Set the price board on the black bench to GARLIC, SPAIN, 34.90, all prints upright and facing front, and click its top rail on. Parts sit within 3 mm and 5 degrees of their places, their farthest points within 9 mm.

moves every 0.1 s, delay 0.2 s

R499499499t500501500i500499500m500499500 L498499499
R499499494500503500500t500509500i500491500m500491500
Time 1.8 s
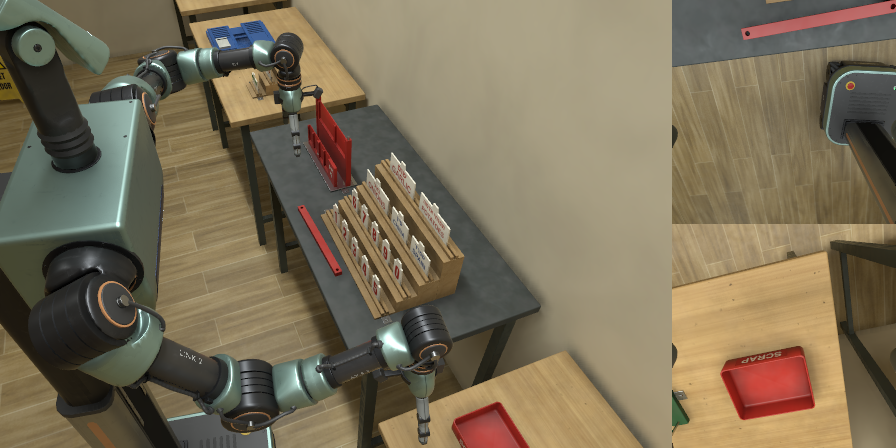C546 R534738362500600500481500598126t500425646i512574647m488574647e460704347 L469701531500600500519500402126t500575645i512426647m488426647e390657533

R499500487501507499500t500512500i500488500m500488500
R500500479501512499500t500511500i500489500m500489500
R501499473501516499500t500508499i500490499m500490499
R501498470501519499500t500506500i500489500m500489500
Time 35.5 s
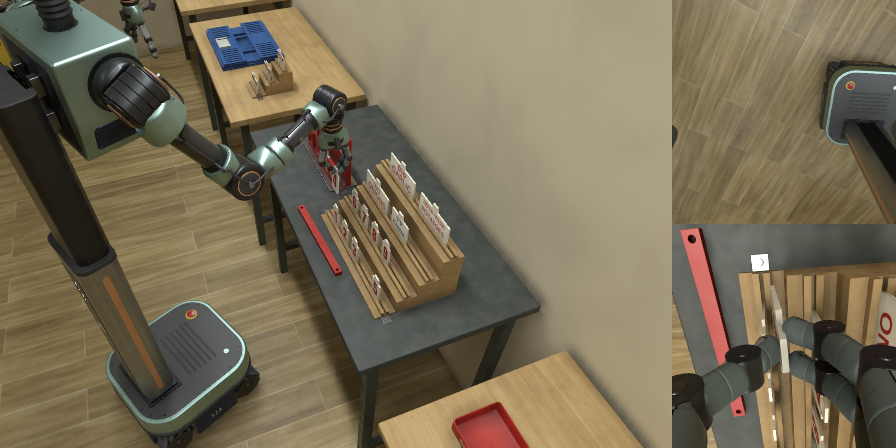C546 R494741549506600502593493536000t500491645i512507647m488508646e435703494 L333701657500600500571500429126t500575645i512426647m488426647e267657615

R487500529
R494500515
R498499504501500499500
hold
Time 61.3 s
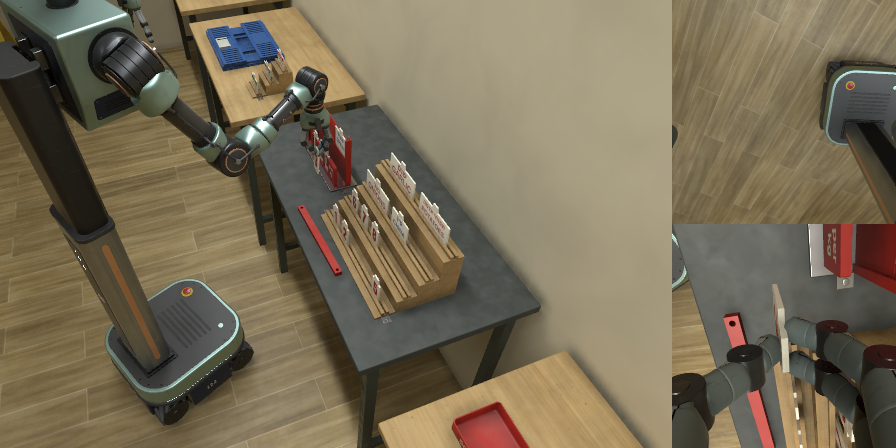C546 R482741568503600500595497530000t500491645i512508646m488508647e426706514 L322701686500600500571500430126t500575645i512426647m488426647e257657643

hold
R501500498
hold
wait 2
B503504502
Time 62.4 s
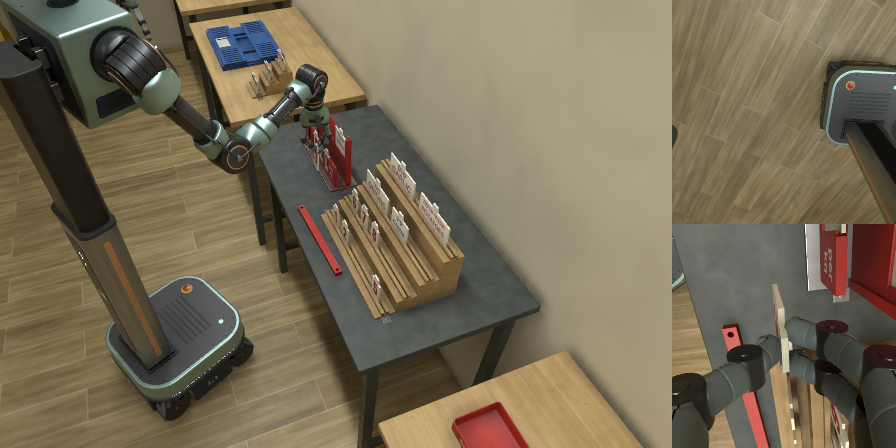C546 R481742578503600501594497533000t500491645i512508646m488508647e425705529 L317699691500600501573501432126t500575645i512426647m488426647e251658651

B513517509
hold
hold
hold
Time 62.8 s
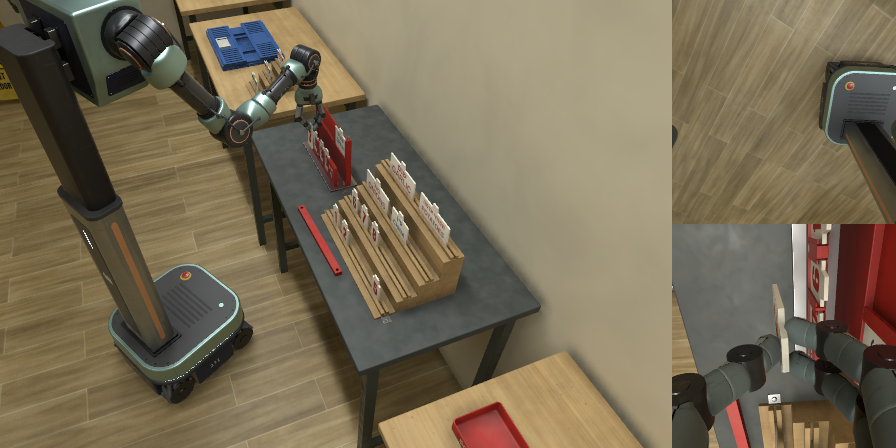C546 R475742603503600499593497537000t500491645i512508646m488508647e424706542 L308703710500600498576499435126t500575645i512426647m488426647e245656659

hold
hold
hold
hold
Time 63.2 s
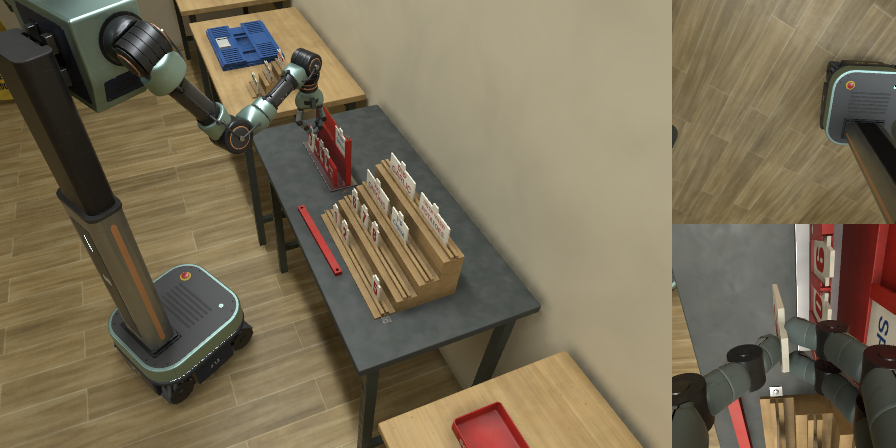C546 R477742597503600501593497537000t500491645i512508646m488508647e424705541 L309700704500600500576500435126t500575645i512426647m488426647e246658658

hold
hold
R501499495
R500500501
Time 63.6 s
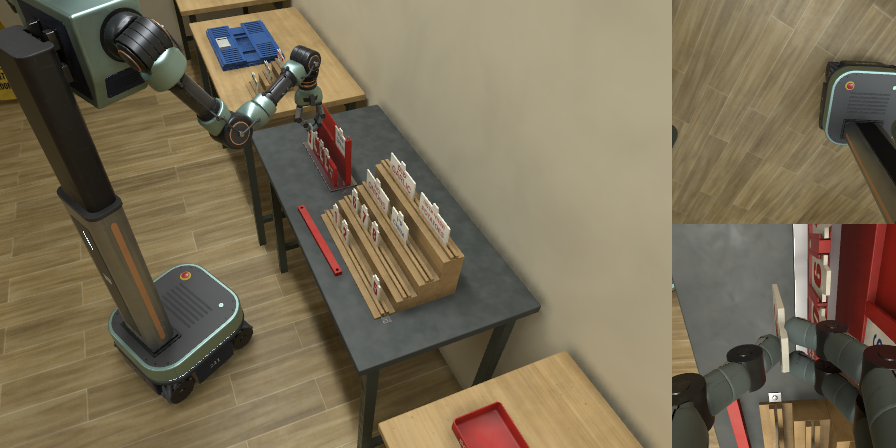C546 R476742599503600500593497537000t500491645i512508646m488508647e424705541 L309701706500600499576500435126t500575645i512426647m488426647e246657659

R499500509
R498501518500500499500
R497499530501500498500
R495498540502500497500
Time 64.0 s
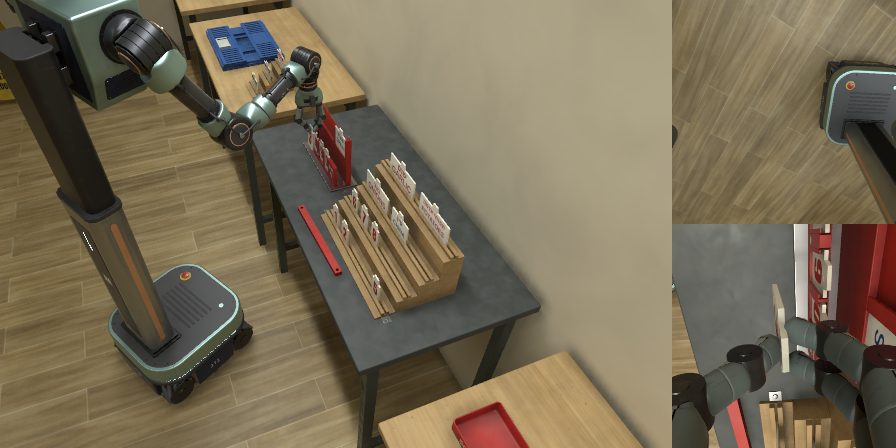C546 R476742601503600500593497537000t500491645i512508646m488508647e423705545 L309701706500600500576500435126t500575645i512426647m488426647e246657659

R492496547502500496500
R491497548502500496500
R495499548502500496500
R500502540502500496500
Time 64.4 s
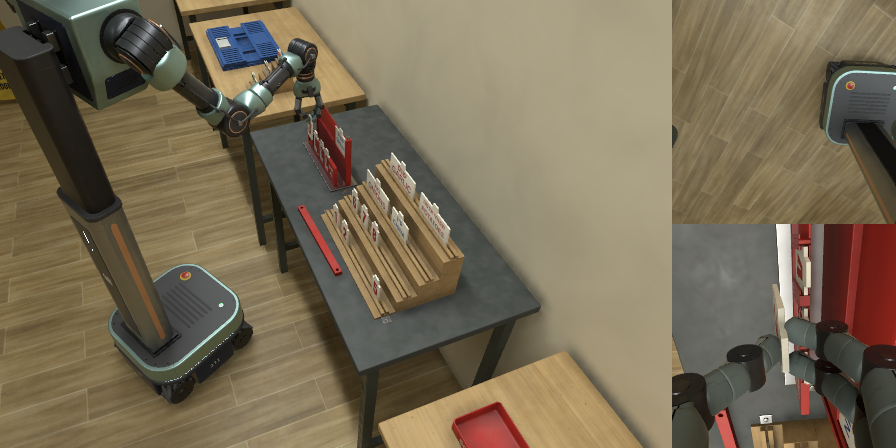C546 R474742619507600502593493537000t500491645i512508646m488508647e419700560 L309701706500600500576500435126t500575645i512426647m488426647e246657659

R503507525
R503509509
hold
R501500498
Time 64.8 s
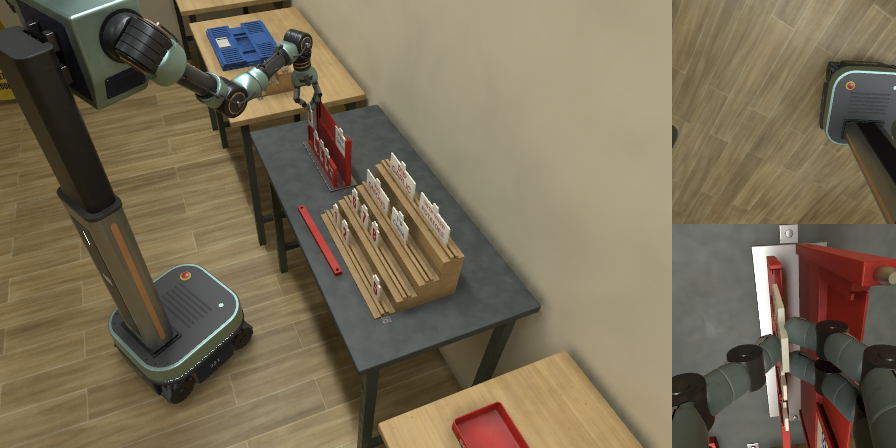C546 R474744633511599503592488536000t500491645i512508646m488508647e419695569 L309701706500600500576500435126t500575645i512426647m488426647e246657659

R500499498501500500500
hold
R500500499
R500502500
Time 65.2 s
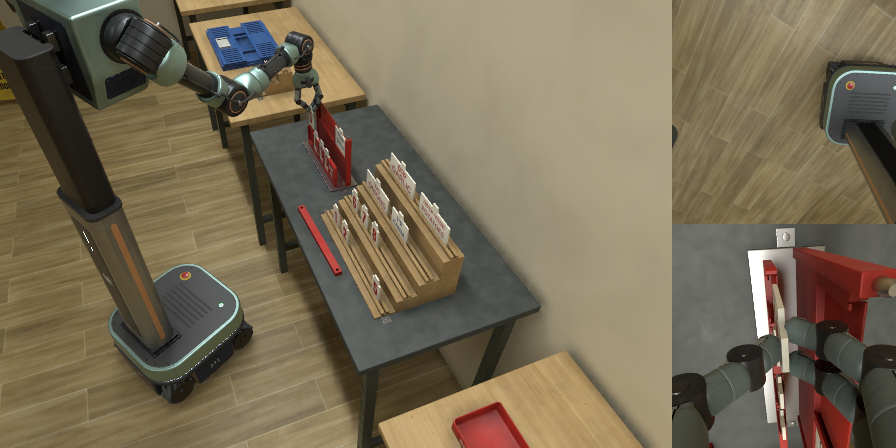C546 R474744633511599504592488536000t500491645i512508646m488508647e418695568 L309701706500600500576500435126t500575645i512426647m488426647e246657659

R500505501500500501500
R500507501500500502500
R500507500
R500508499
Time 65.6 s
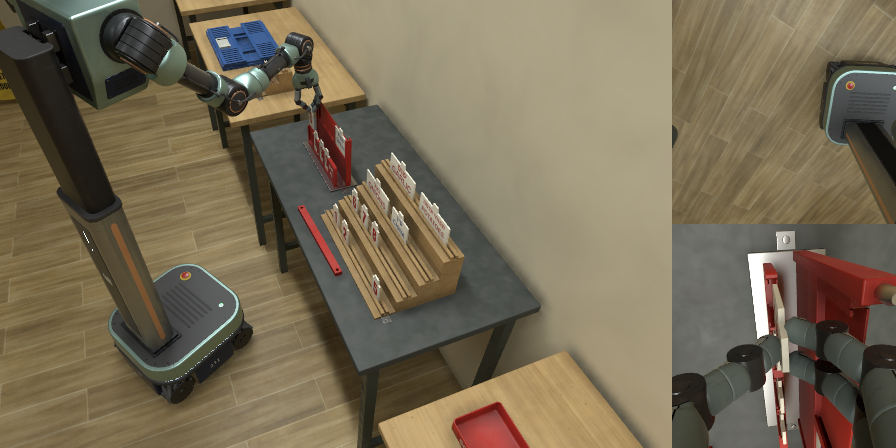C546 R474746634510599504593489536000t500491645i512508646m488508647e419694569 L309701706500600500576500435126t500575645i512426647m488426647e246657659

R499509499501500498500
R499511498503500493500
R498513498506500487500
R497516497507500484500
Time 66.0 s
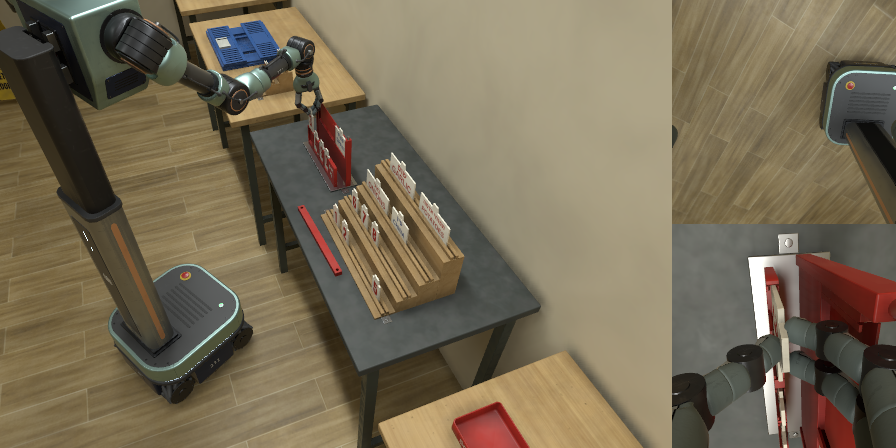C546 R474750635512599505592487536000t500491645i512508646m488508647e417696568 L309701706500600500576500435126t500575645i512426647m488426647e246657659

R497518497506500485500
R499520498
R500521499501500497500
R501518499
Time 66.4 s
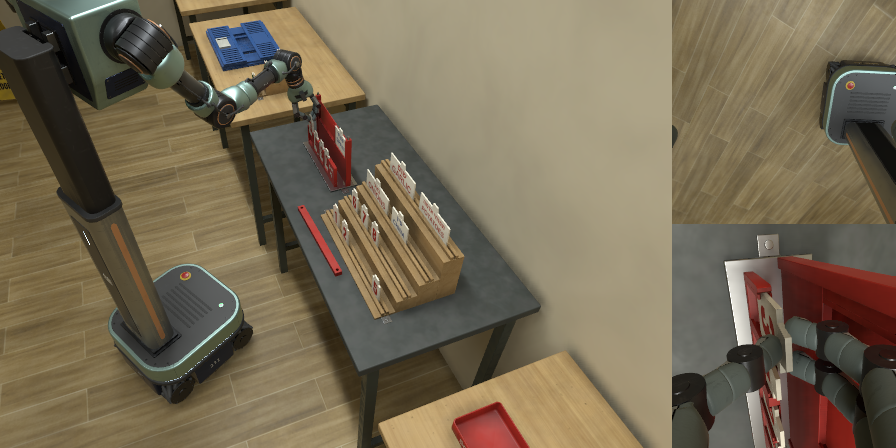C546 R474757634531594513588467534000t500492645i512509646m488508647e407703563 L308701706500600500576500435126t500575645i512426647m488426647e246657659

R501513499t500505498i500496499m500495498
R500506499t500501500i500499500m500499500
R500501499t500499500i500501500m500501500
Rt500498500i500502500m500502500
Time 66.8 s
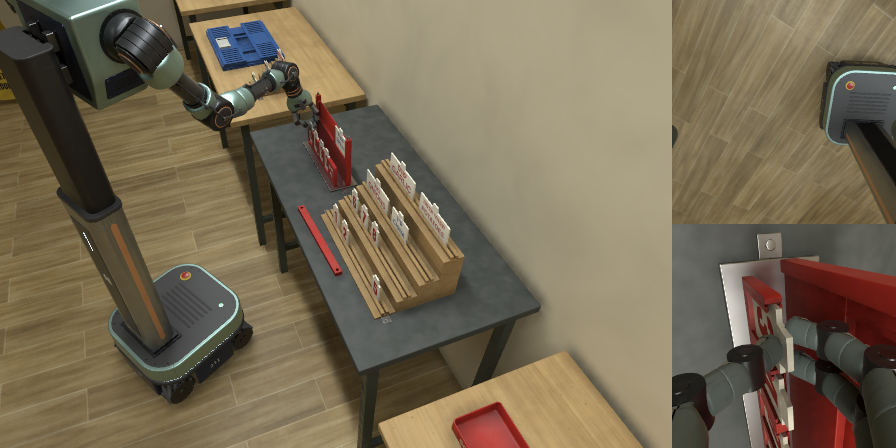C546 R474764634531594513588466534000t500491645i512509647m488508647e408703563 L309701706500600500576500435126t500575645i512426647m488426647e246657659

Rt500496499i500503499m500503499
Rt500494500i500505500m500506500
Ri500504500m500505500
Rm500503500
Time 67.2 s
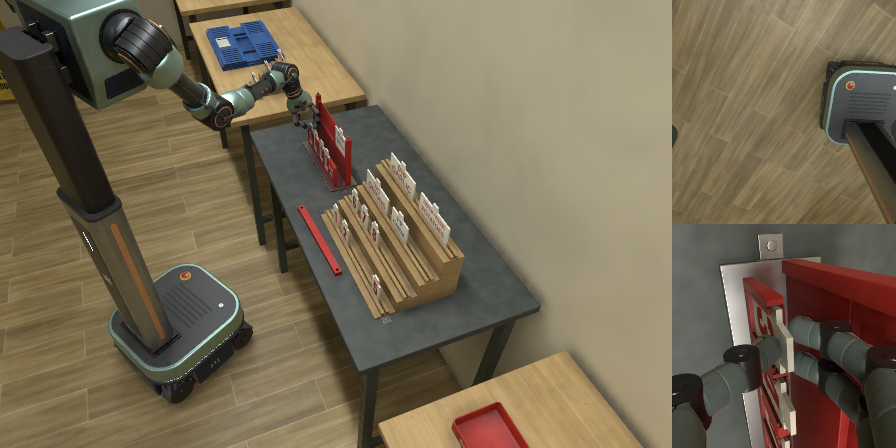C546 R474764634532594513588466534006t500488645i512511647m488511647e408703563 L309701706500600500576500435126t500575645i512426647m488426647e246657659

hold
hold
hold
hold
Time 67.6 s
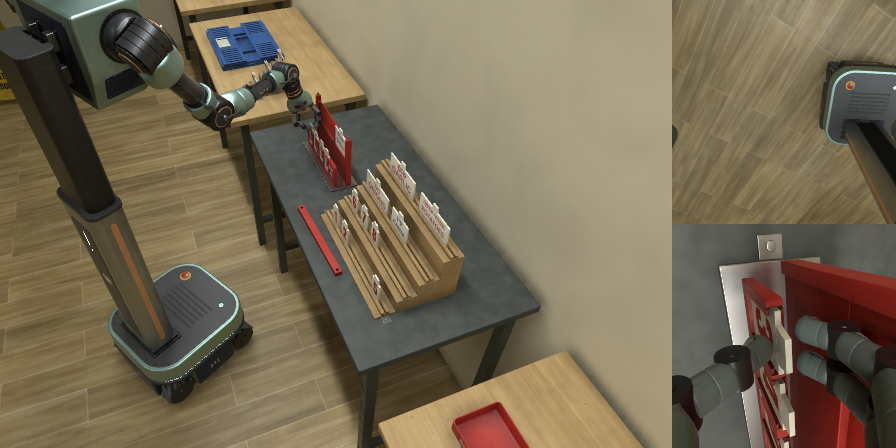C546 R474764634532594513588466534013t500484645i512515647m488515647e408703563 L309701706500600500576500435126t500575645i512426647m488426647e246657659

hold
R500492498
R499483497
R499472490
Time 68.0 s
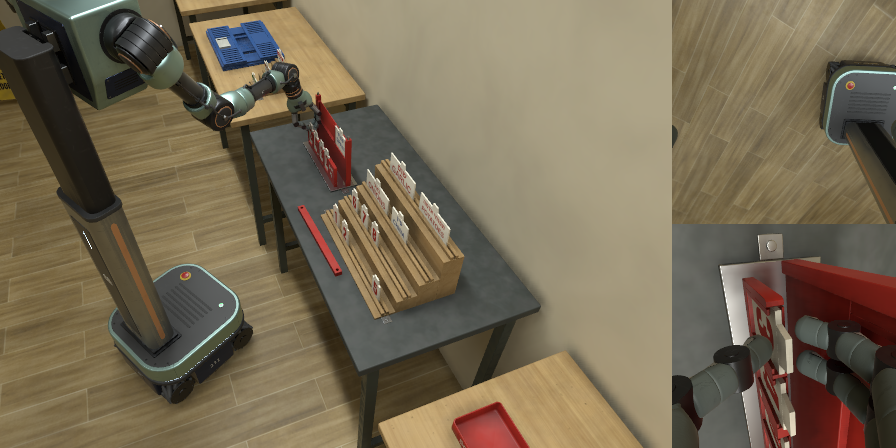C546 R474764634532594513588466534013t500484645i512515647m488515647e408703563 L309701706500600500576500435126t500575645i512426647m488426647e246657659

R501466481500500501500
R508464467500500502500
R515467457499500502500
R522471451499500502500
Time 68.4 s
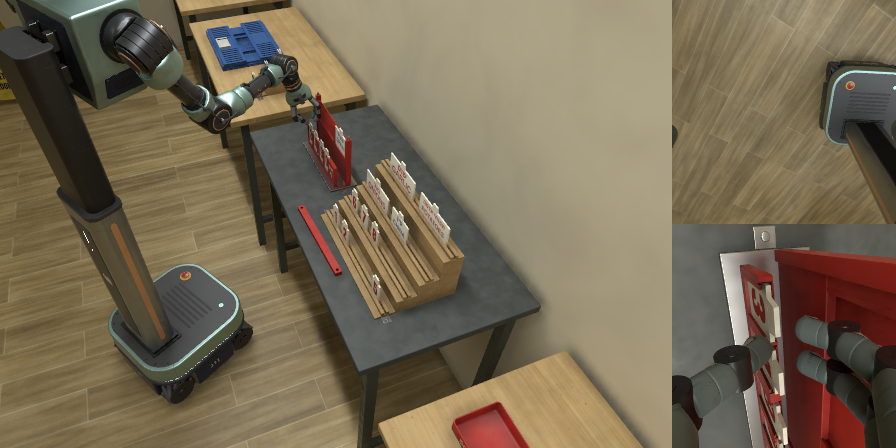C546 R474753630531594513588466534013t500484645i512515647m488515647e407706558 L309701706500600500576500435126t500575645i512426647m488426647e246657659

R526475451499500503500
R528479452499500503500
R531480452498500503500
R533481453498500503500
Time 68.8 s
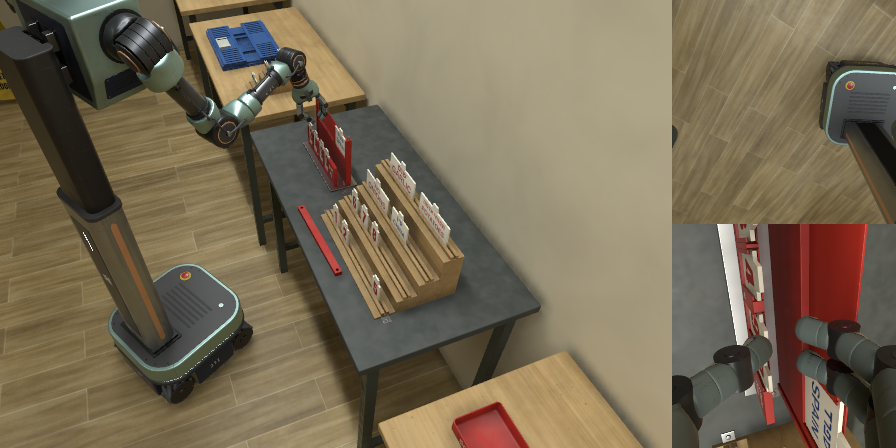C546 R483741610528595512589470535013t500484645i512515647m488515647e418708543 L309701706500600500576500435126t500575645i512426647m488426647e246657659

R535482453499500503500
R535484454499500503500
R536485454499500503500
R538485455499500503500
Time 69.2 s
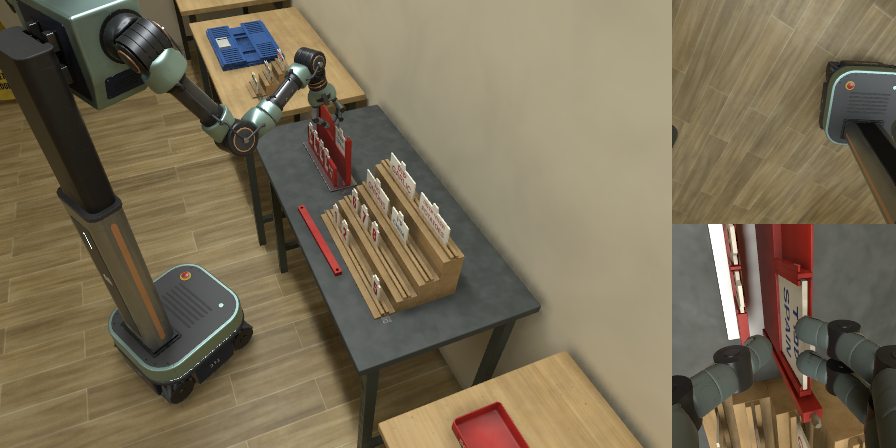C546 R497734591524597510590474536013t500484645i512515647m488515647e434701526 L309701706500600500576500435126t500575645i512426647m488426647e246657659

R539486456499500502500
R538487457499501502500
R538487457499500503500
R539488456499500503500
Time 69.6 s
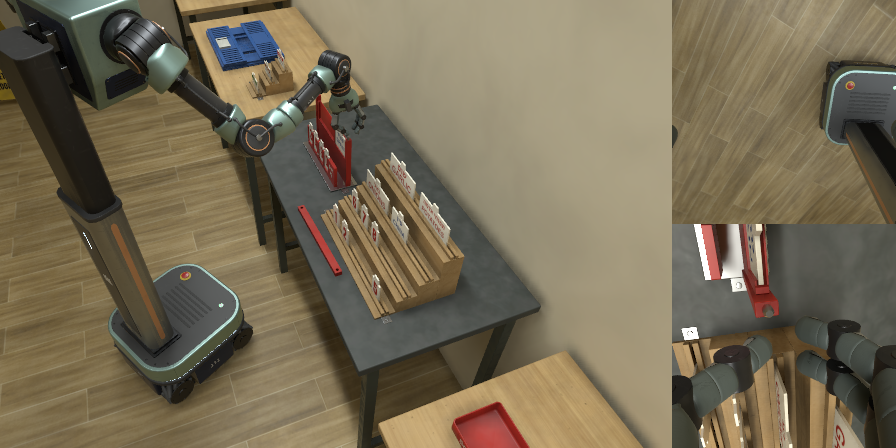C546 R512728573520598509591478536013t500484645i512515647m488515647e446690513 L309701706500600500576500435126t500575645i512426647m488426647e246657659

R540489456499500503500
R539491456498500502500
R540492456498500502500
R537495457498500502500
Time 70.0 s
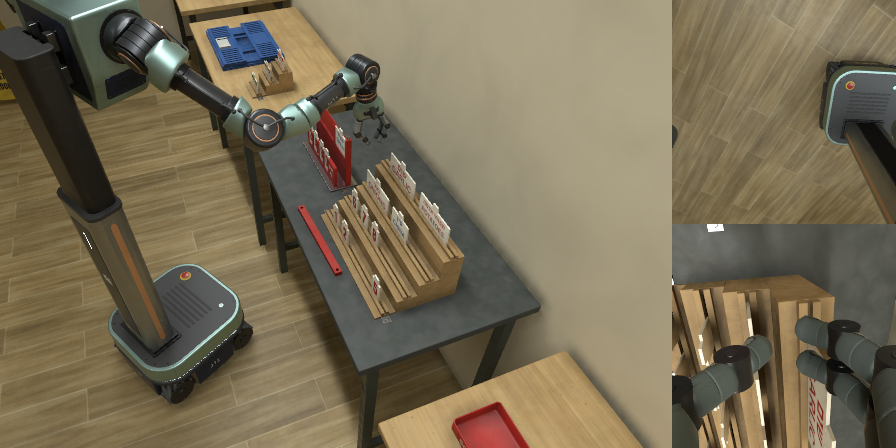C546 R529724555515599507592483536013t500484645i512515647m488515647e454679509 L309701706500600500576500435126t500575645i512426647m488426647e246657659

R534497460499500502500
R523502470499500502500
R513505481
R504505492
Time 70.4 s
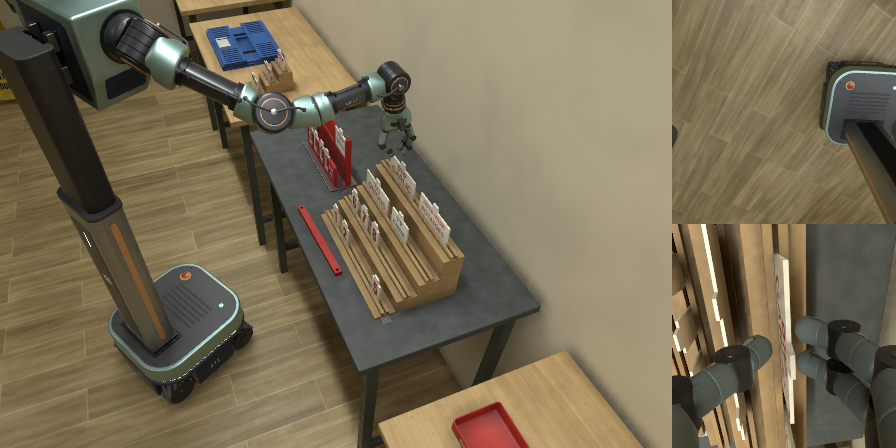C546 R544722538512599506592487536013t500484645i512515647m488515647e461669515 L309701706500600500576500435126t500575645i512426647m488426647e246657659

hold
hold
hold
hold
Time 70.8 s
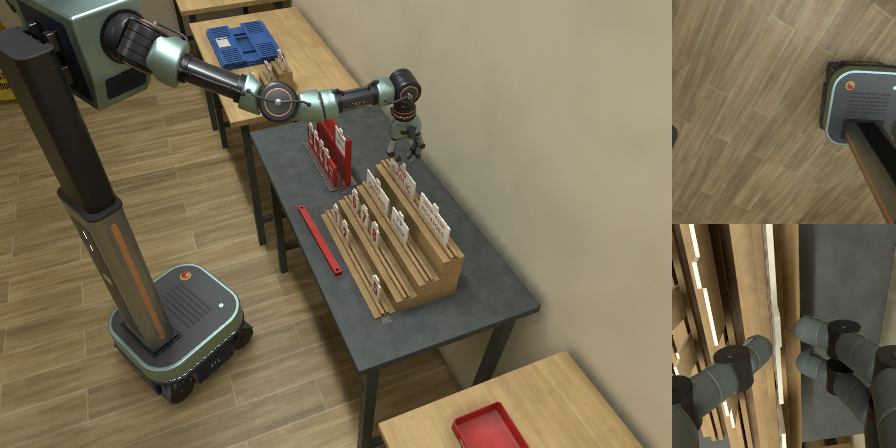C546 R546724534511599505592488536013t500484645i512515647m488515647e461667516 L309701706500600500576500435126t500575645i512426647m488426647e246657659

hold
R499499500
hold
R498498500
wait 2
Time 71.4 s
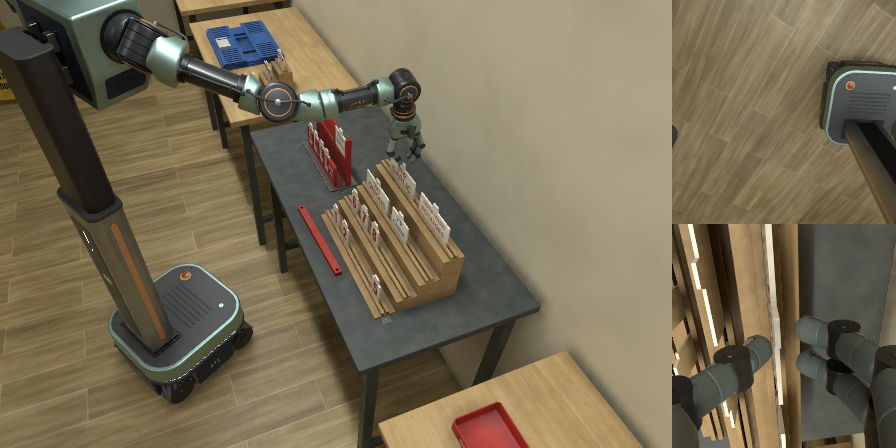C546 R546724535511599505592488536013t500484645i512515647m488515647e461668516 L309701706500600500576500435126t500575645i512426647m488426647e246657659

R499499499
R498502499
R497508500
R497512501499501500500t500505500i500495500m500495500
R498514501
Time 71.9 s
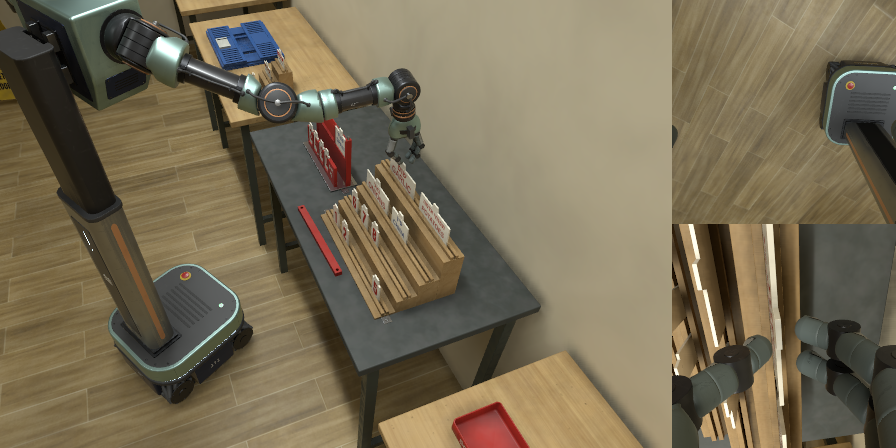C546 R546725535511599505592488536013t500484645i512515647m488515647e461668516 L309701706500600500576500435126t500575645i512426647m488426647e246657659

R499511500500500500500t500505500i500494500m500495500
Rt500505500i500494500m500494500
Rt500505500i500494500m500494500
Rt500501500i500499500m500497500
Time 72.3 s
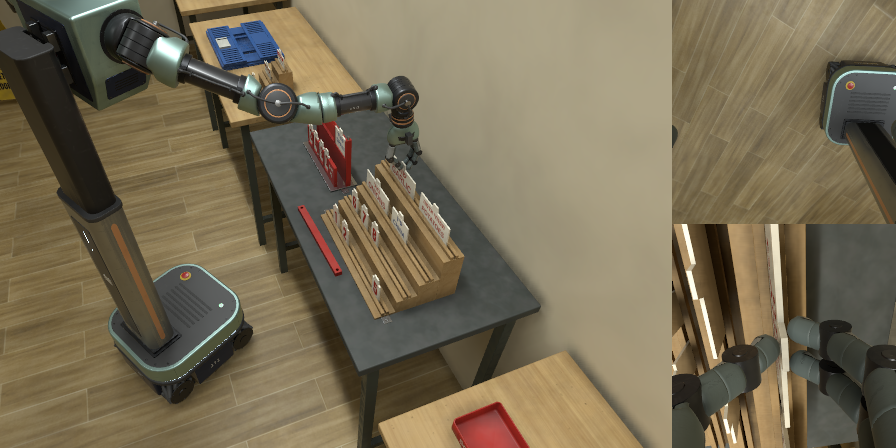C546 R546730535511599504593488536002t500490646i512509647m488510647e461669518 L309701706500600500576500435126t500575645i512426647m488426647e246657659

R498499499t500503498i500497498m500498498
Rt500507496i500495497m500496497
R499495499t500509495i500493496m500494496
R499488499m500494497
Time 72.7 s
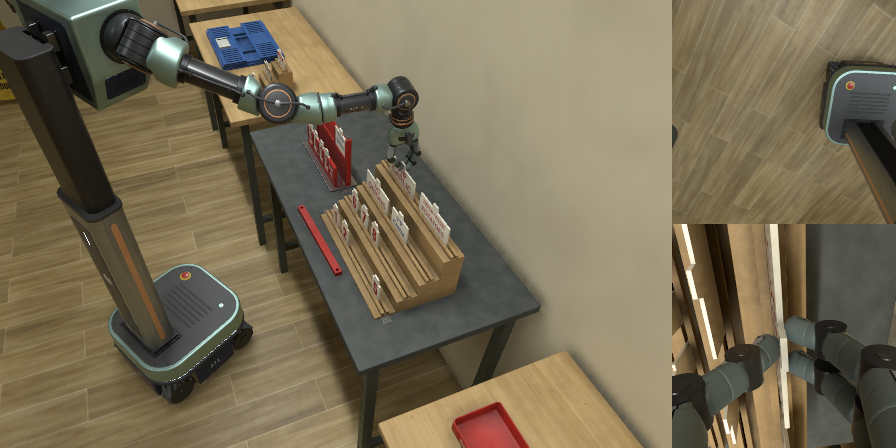C546 R545730535511599504593488536001t500490645i512508647m488508647e461669517 L309701706500600500576500435126t500575645i512426647m488426647e246657659

R496483504
R490482514t500508497m500494498
R482485528
R476490541
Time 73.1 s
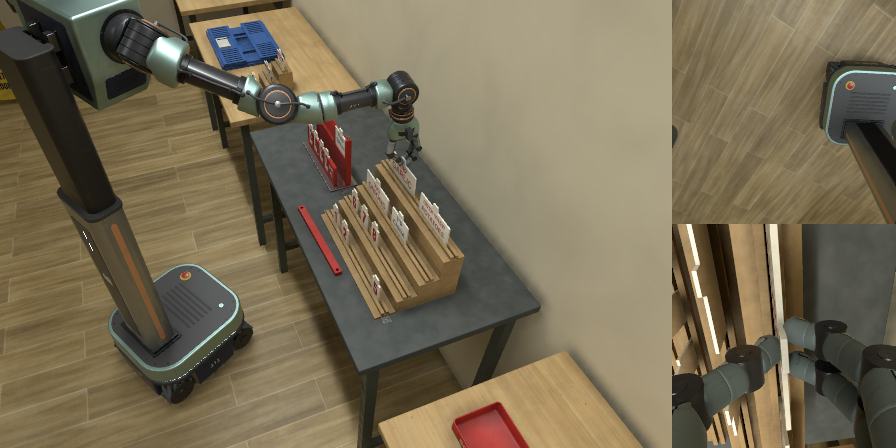C546 R544725538511599504593488536000t500491645i512507646m488508646e460670516 L309701706500600500576500435126t500575645i512426647m488426647e246657659

R472494549
R472496551
R472498552
R472499552
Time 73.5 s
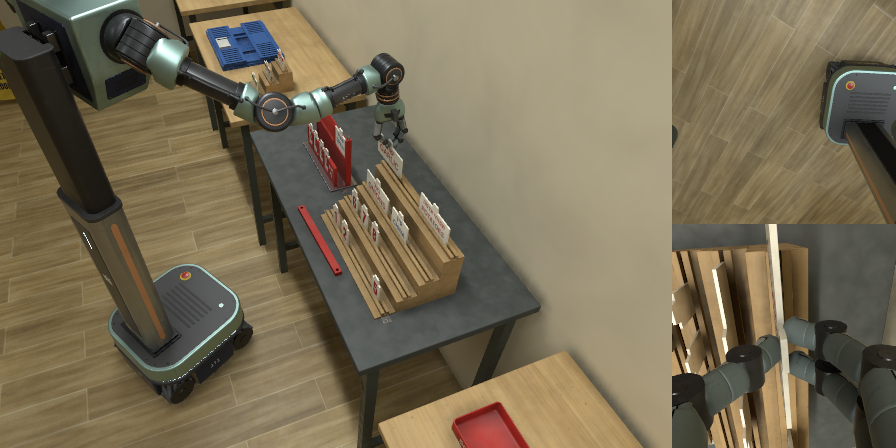C546 R534722557511599504593488536000t500491645i512508646m488508646e457677520 L309701706500600500576500435126t500575645i512426647m488426647e246657659

R472498551
R470498552
R470498550
R470497550
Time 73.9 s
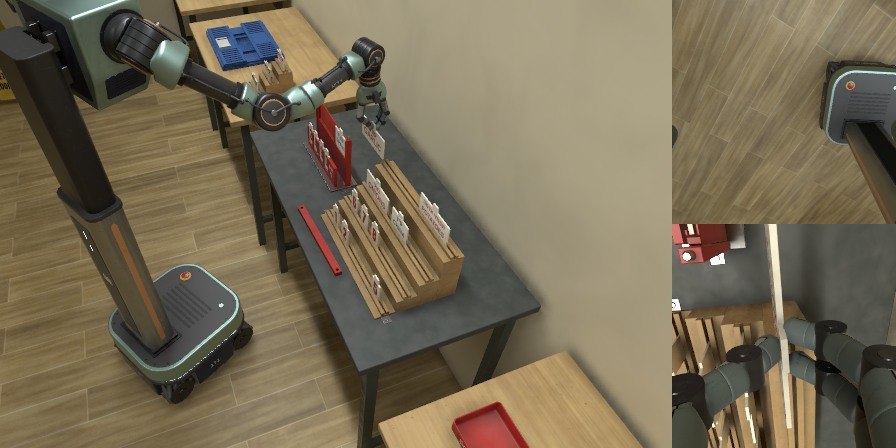C546 R522722579511599504593488536000t500491645i512508646m488508646e452683533 L309701706500600500576500435126t500575645i512426647m488426647e246657659

R469497549
R467496549
R466496547
R464496547
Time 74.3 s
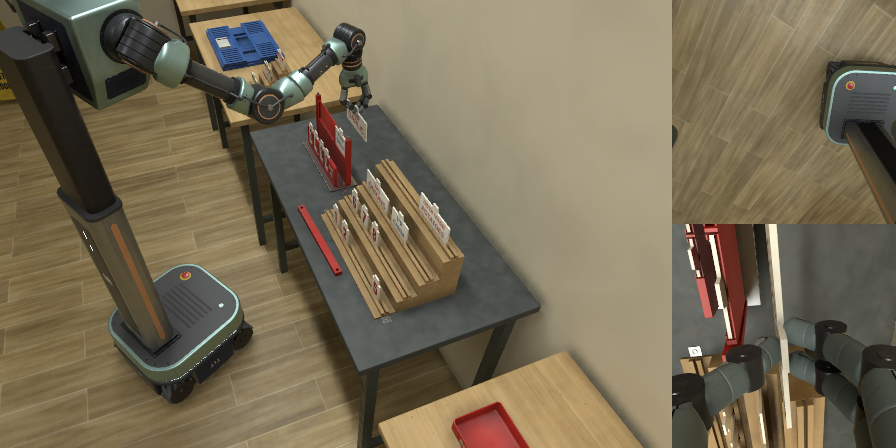C546 R510721600511599504593488536000t500491645i512508646m488508646e445686548 L309701706500600500576500435126t500575645i512426647m488426647e246657659

R464496543
R463498541
R469500533
R479504521
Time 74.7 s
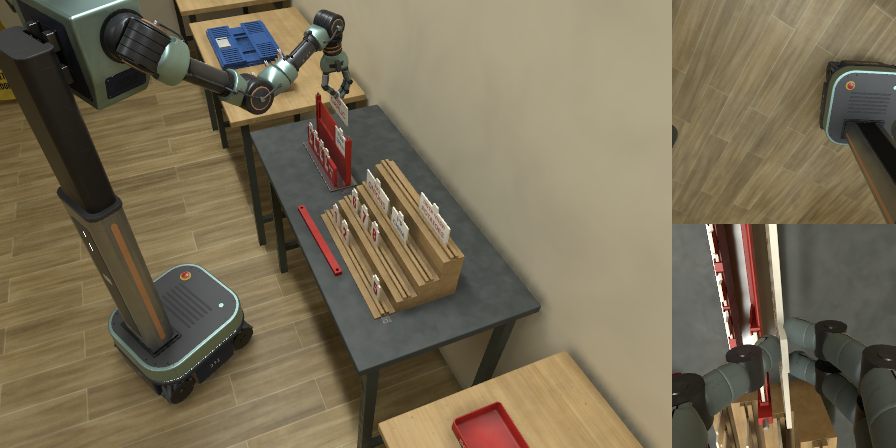C546 R495720619511599504593488536000t500491645i512508646m488508646e436687562 L309701706500600500576500435126t500575645i512426647m488426647e246657659

R490504509
hold
R500500498
hold
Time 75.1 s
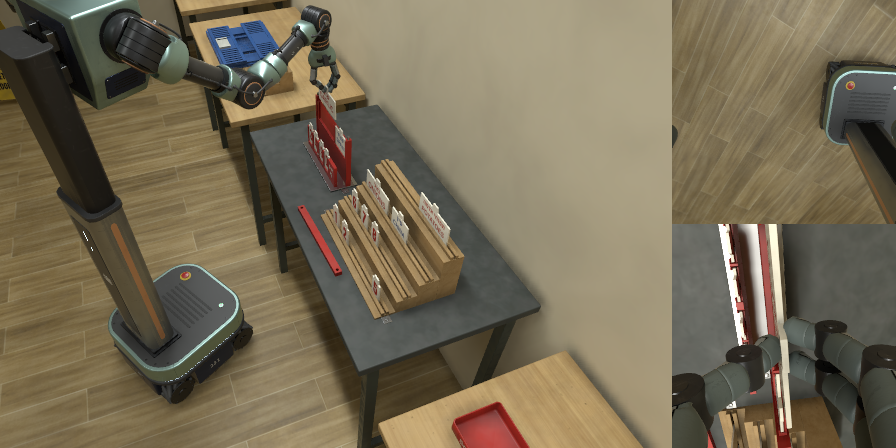C546 R489721626511599504593488536000t500491645i512508646m488508646e431688567 L309701706500600500576500435126t500575645i512426647m488426647e246657659

hold
hold
hold
hold
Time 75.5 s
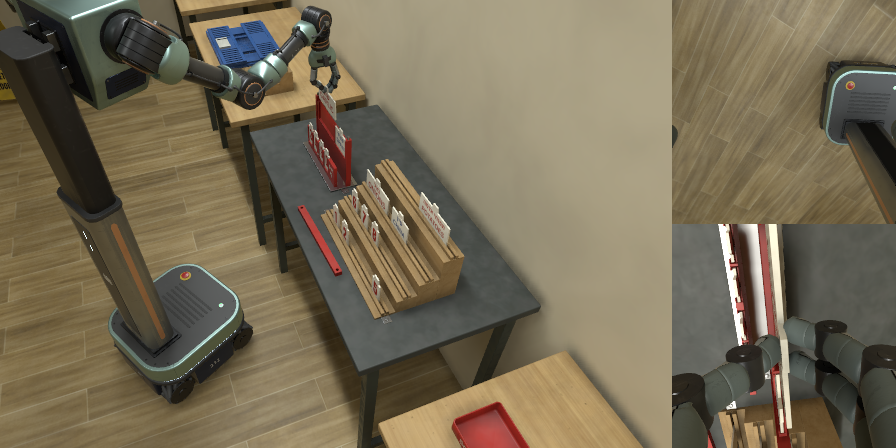C546 R489721625511599504593488536000t500491645i512508646m488508646e431688566 L309701706500600500576500435126t500575645i512426647m488426647e246657659

R500499497
hold
hold
hold
R500502499500501500500
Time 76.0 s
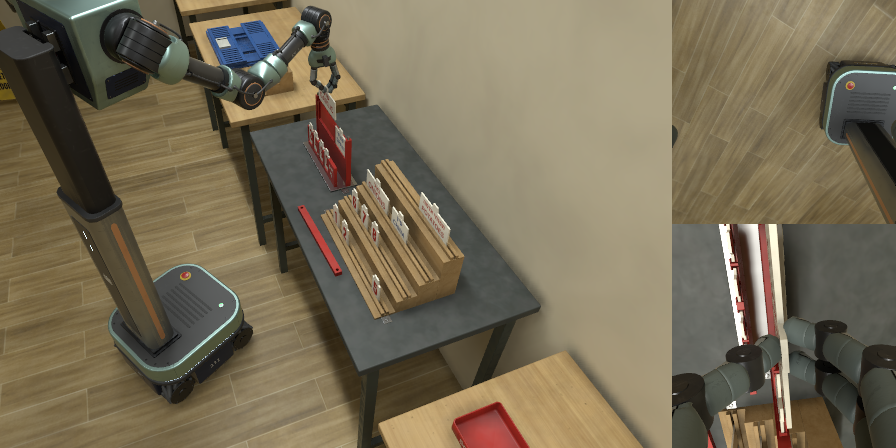C546 R489721625511599504593488536000t500491645i512508646m488508646e431688566 L309701706500600500576500435126t500575645i512426647m488426647e246657659

R501505499
R500507498499501501500i500494498
R500508498499501501500
R500508498
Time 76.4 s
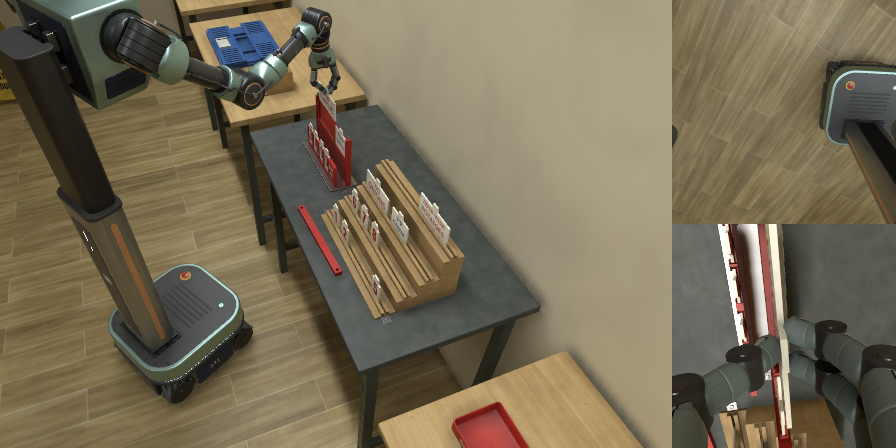C546 R489723625511599503593489535000t500491645i512508646m488508646e431688566 L309701706500600500576500435126t500575645i512426647m488426647e246657659

R500510498
R500512498
R500515498501500499500
R500517498502500495500
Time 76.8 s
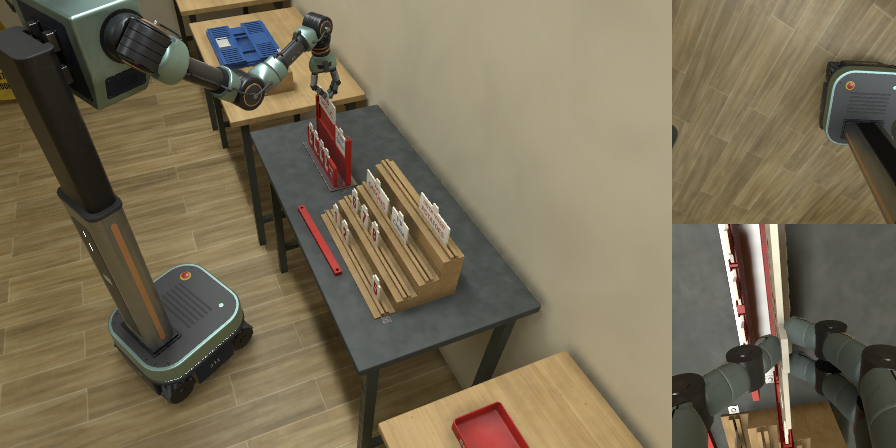C546 R489728625510599503593489535000t500491645i512508647m488508646e431689566 L309701706500600500576500435126t500575645i512426647m488426647e246657659

R499519498503500492500
R498520498504500491500
R498520498504500492500
R499518498502500494500
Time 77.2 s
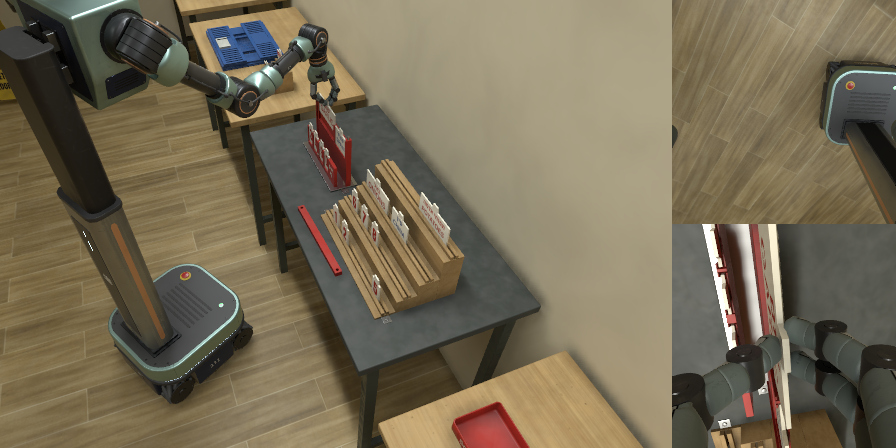C546 R489736625519598506592480534000t500491645i512508647m488508647e426695563 L309701706500600500576500435126t500575645i512426647m488426647e246657659

R500515498501500497500t500506497i500495498m500495498
R501508499t500502499i500498499m500498499
Rt500499500i500501500m500501500
Rt500498500i500502500m500502500
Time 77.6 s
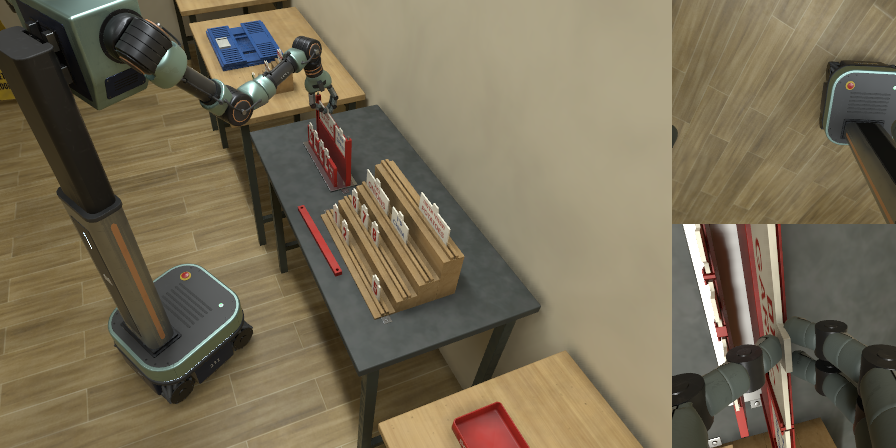C546 R489742625524597508591474533000t500491645i512508647m488509647e423698561 L309701706500600500576500435126t500575645i512426647m488426647e246657659

Rt500497500i500504500m500504500
Rt500496500i500505500m500504500
Rt500495500i500505500m500505500
Rm500503500
hold
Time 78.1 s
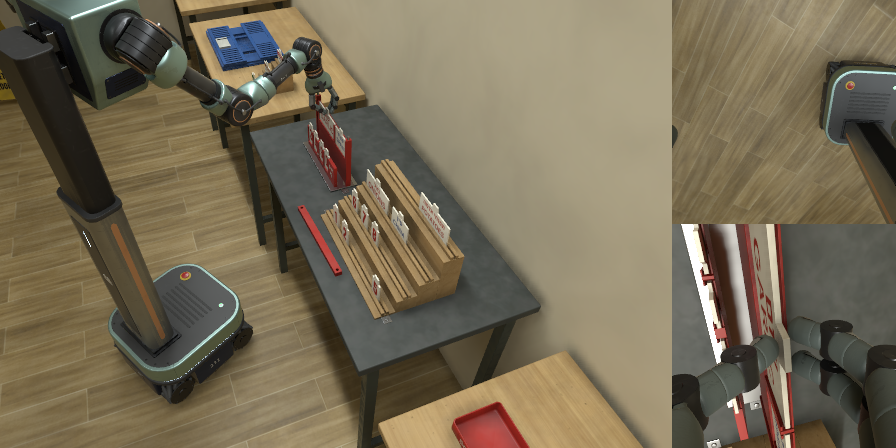C546 R489742625524597508591474533008t500487645i512512647m488512647e423698561 L309701706500600500576500435126t500575645i512426647m488426647e246657659

hold
hold
hold
hold
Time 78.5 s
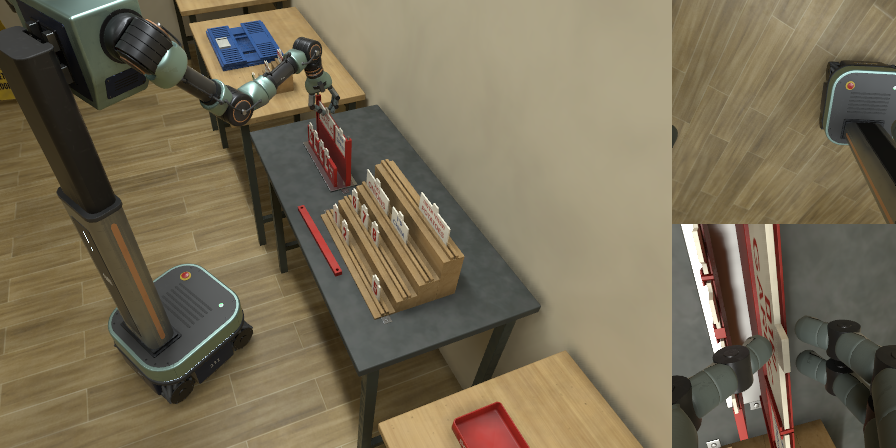C546 R489742625524597508591474533013t500484645i512515647m488515647e423698561 L309701706500600500576500435126t500575645i512426647m488426647e246657659

hold
hold
hold
R499492498
R498484496t500496500i500504500m500504500
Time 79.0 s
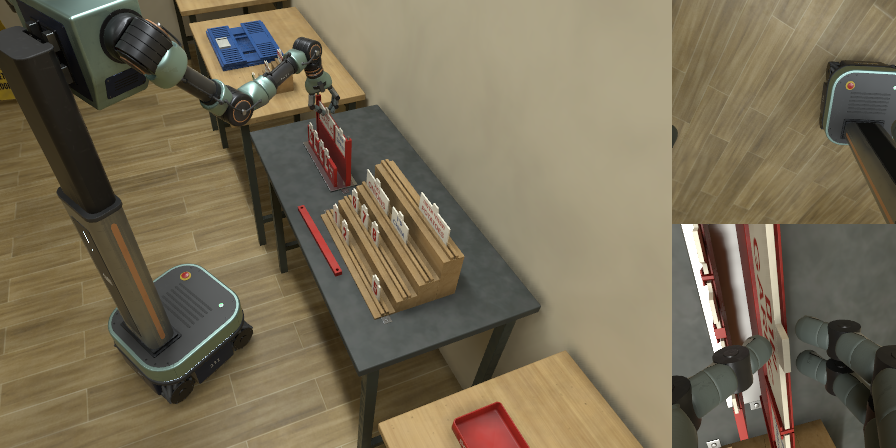C546 R489742625524597508591474533013t500484645i512515647m488515647e423698561 L309701706500600500576500435126t500575645i512426647m488426647e246657659

R497480489t500489500i500511500m500511500
R496482479499500501500
R495492463499500503500
R495503449498499505500
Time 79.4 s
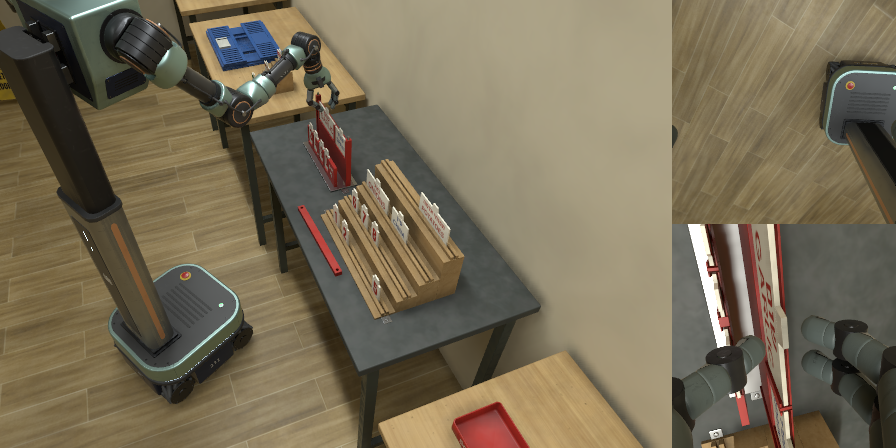C546 R488736621524597508591475534030t500476645i512523647m488522647e423699558 L309701706500600500576500435126t500575645i512426647m488426647e246657659

R494513442498499506500
R493517442498499506500
R492519444498499505500
R493519445498499505500
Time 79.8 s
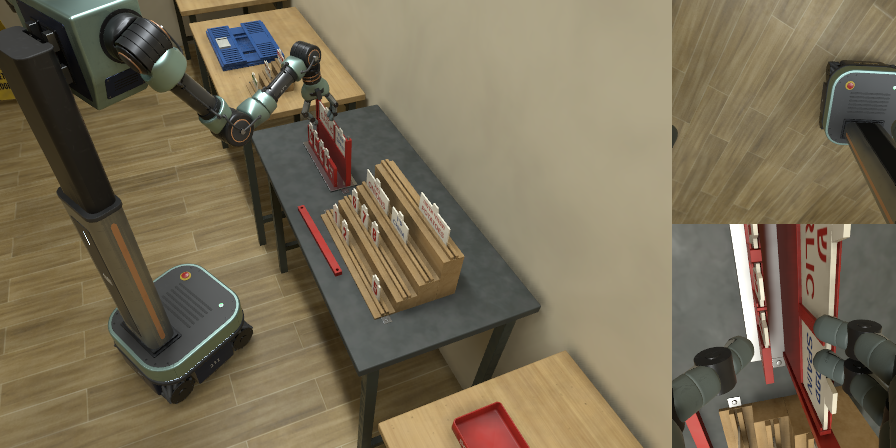C546 R485740599517598506592482535035t500473645i512526647m488526647e424706539 L309701706500600500576500435126t500575645i512426647m488426647e246657659

R493521444498499505500
R494521445499499504500
R494522443499499504500
R495521445499499503500
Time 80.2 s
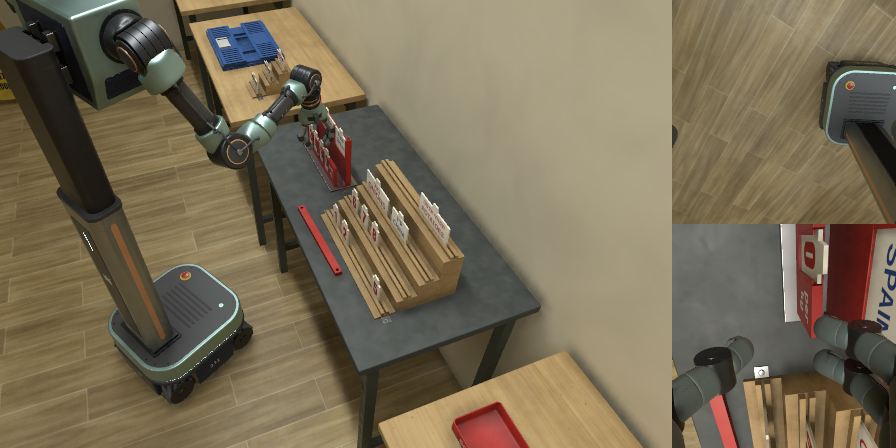C546 R482748577511599504592489537035t500473645i512526647m488526647e426706513 L309701706500600500576500435126t500575645i512426647m488426647e246657659

R496522444499499503500
R497522445
R499523443499500502500
R500522444500499502500
